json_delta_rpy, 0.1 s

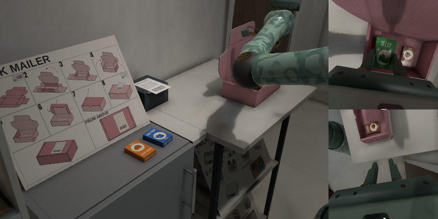R 541 -351 206, 0 36 -93, 100 1 0, 29. L 500 -70 96, 34 1 -94, 0 -100 -1, 43. Base. Camera 33 927 542, 58 -65 -49, -75 -66 -1

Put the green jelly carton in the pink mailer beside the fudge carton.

{"left": {"position": {"x": 0.2, "y": -1.8, "z": -23.2}, "grip": 0.38}}
